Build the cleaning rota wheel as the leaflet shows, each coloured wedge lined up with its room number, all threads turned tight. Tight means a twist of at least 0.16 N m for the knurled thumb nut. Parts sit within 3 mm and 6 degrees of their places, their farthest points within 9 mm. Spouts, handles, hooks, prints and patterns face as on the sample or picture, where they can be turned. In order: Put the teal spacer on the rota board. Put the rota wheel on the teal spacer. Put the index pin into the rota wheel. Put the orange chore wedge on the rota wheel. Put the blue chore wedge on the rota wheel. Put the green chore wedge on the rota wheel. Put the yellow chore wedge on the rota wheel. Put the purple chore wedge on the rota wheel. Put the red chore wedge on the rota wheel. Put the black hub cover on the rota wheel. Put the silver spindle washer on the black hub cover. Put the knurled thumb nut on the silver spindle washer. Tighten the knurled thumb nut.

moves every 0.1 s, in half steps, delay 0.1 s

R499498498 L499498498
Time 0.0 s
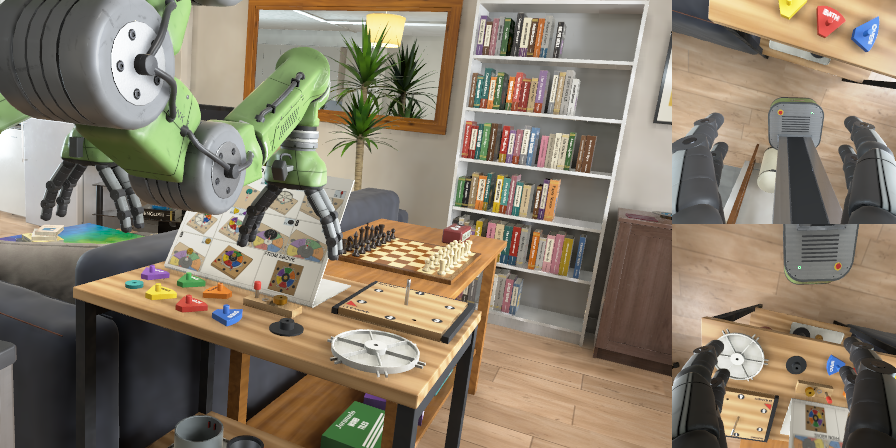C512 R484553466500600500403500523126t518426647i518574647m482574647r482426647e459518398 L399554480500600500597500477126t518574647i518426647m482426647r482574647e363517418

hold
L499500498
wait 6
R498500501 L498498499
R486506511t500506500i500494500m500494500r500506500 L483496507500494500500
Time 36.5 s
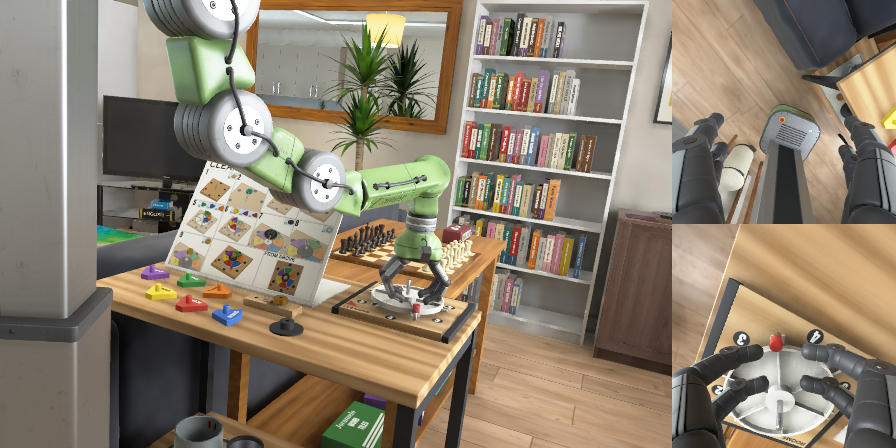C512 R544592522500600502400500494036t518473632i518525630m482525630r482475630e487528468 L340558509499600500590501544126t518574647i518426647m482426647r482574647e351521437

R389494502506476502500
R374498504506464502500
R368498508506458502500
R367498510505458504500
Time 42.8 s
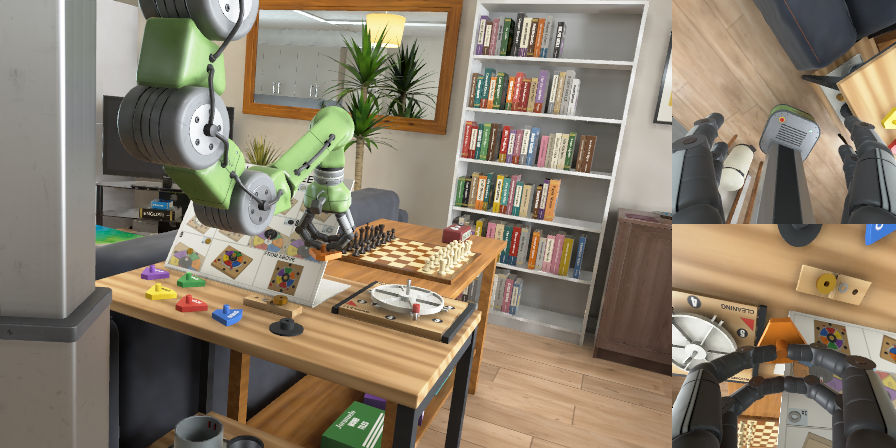C512 R502572535506597522405499530006t518488630i518510630m482506629r482494629e463537458 L340558509500600500590500544126t518574647i518426647m482426647r482574647e351521437

R627498507501576498500
R626498511499576498500
R626498513499576498500
R619502513501572498500
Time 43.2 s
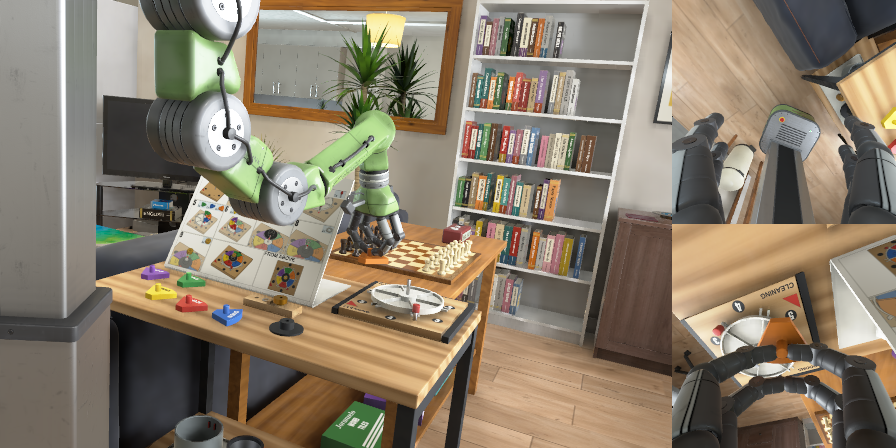C512 R529572537516598515434499575006t518488630i518510630m482506629r482494629e475533468 L340558509500600500590500544126t518574647i518426647m482426647r482574647e351521437

R609508512501566498500
R591518509501556498500
R575530508501546496500
R555548506501534496500
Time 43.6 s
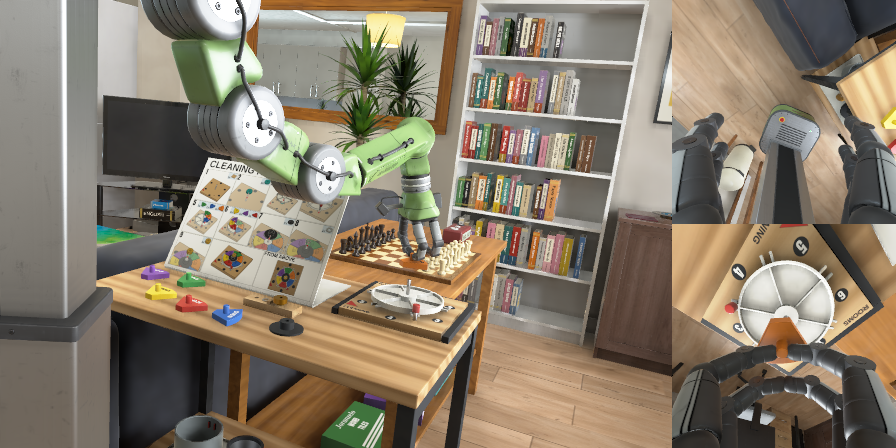C512 R552574539520598505476500597006t518488630i518510630m482506629r482494629e489525478 L340558509499600500590500544126t518574647i518426647m482426647r482574647e351521437

R538556505501522498500
R520554504501510498500
R508544502502504499500
R498528499
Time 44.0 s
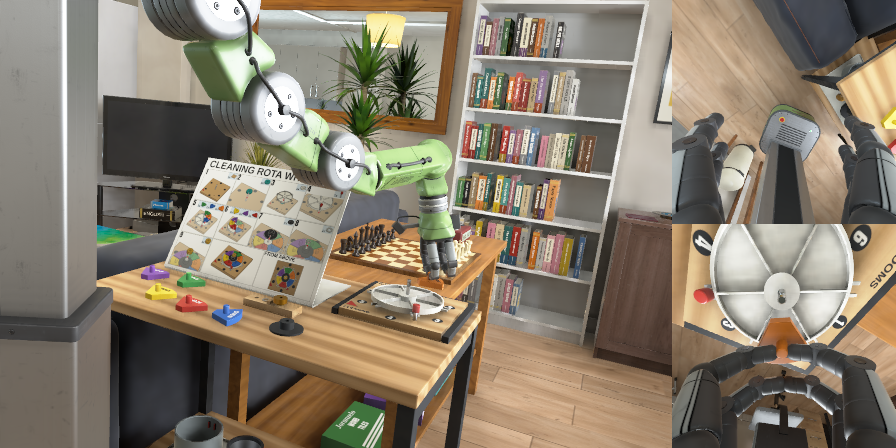C512 R562585540522598501495500600006t518488630i518510630m482506629r482494629e495521482 L340558509499600500590500544126t518574647i518426647m482426647r482574647e351521437

hold
hold
hold
Rt500510495i500484490
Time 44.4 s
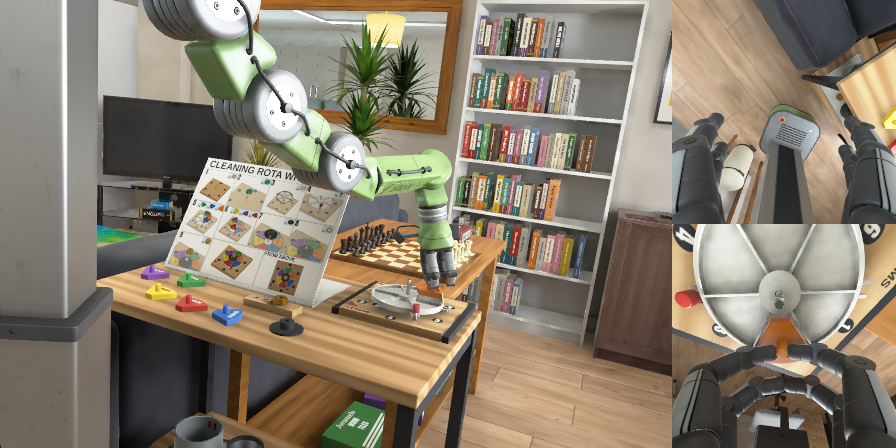C512 R562589540522598501495500600006t518488630i518510630m482506629r482494629e495521482 L340558509499600500590500544126t518574647i518426647m482426647r482574647e351521437

hold
R498496499
R496494499
hold
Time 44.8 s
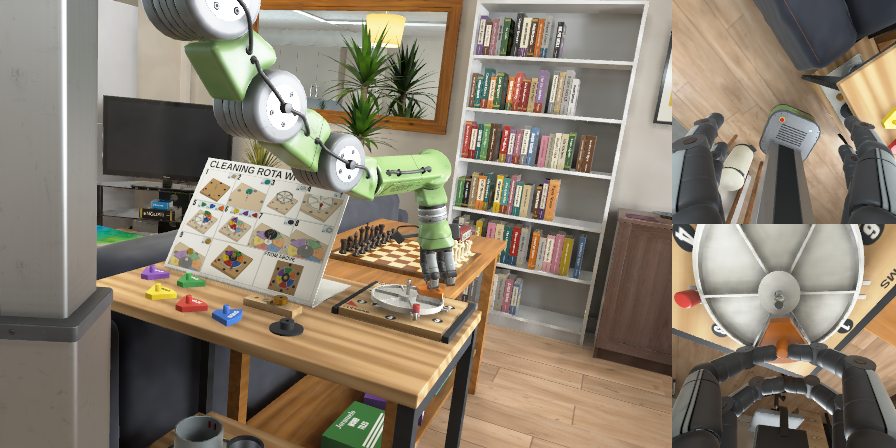C512 R562589540522598502495499600006t518488631i518510631m482506629r482494629e495521482 L340558509499600500590501544126t518574647i518426647m482426647r482574647e351521437

hold
hold
R501500498500504500500
R501504496498506499500
R501506496
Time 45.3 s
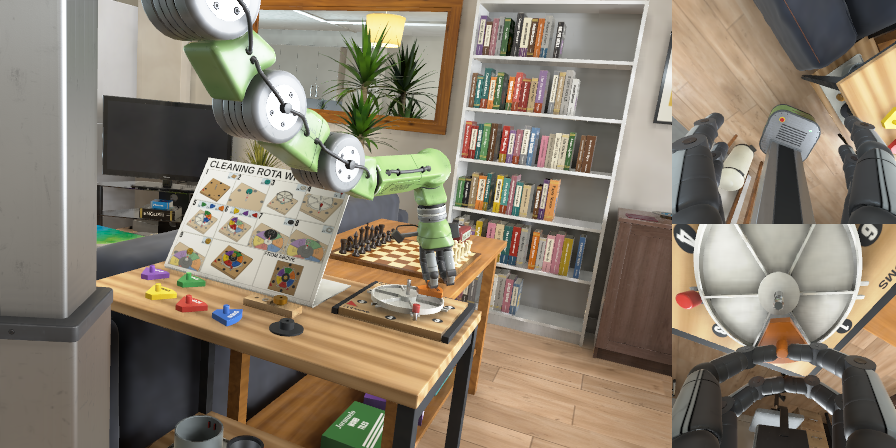C512 R562589540522598501496500600006t518488631i518510631m482506629r482494629e495521483 L340558509499600500590500544126t518574647i518426647m482426647r482574647e351521437

R499508498501502498500
R496506499
R494506498
R496506499
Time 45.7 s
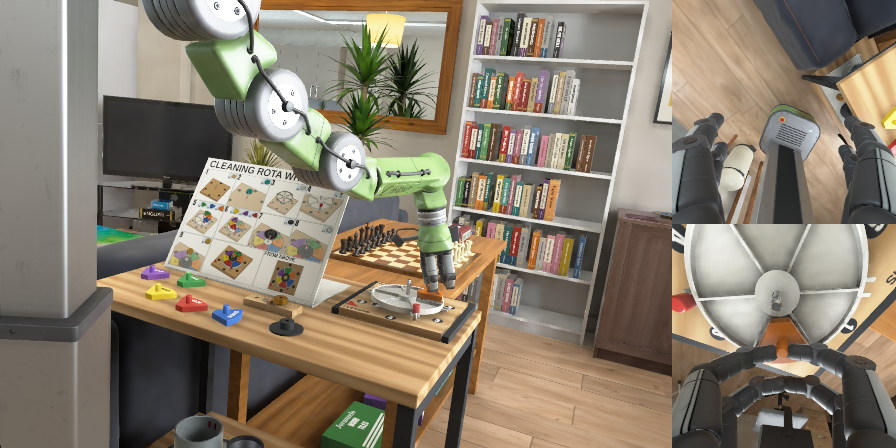C512 R562591540523597500498500600006t518488631i518510631m482506629r482494629e495521483 L340558509499600500590501544126t518574647i518426647m482426647r482574647e351521437

R499508498
R499506498
hold
hold
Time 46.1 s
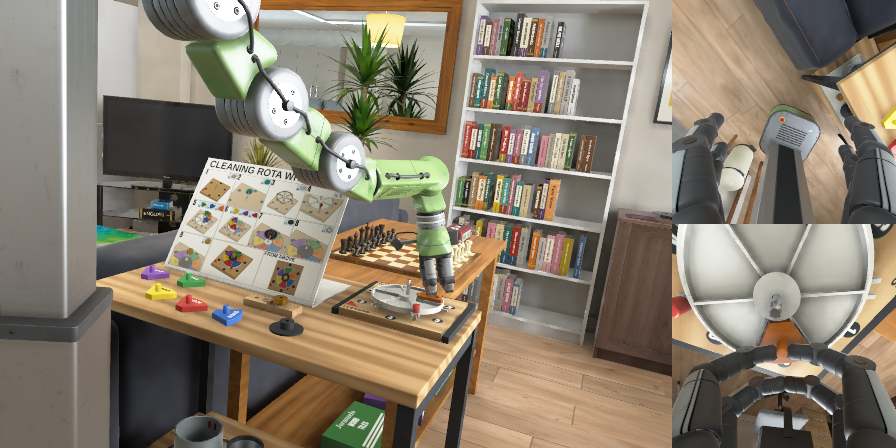C512 R562593540523597500498500600006t518488631i518510631m482506629r482494629e495521483 L340558509499600500590500544126t518574647i518426647m482426647r482574647e351521437

R497496497t501507496i499487492m500490494r500510494
Rt500502499i500495498m500496498r500503498
R499494498t500499500i500501500m500501500r500499500
Rt500499500
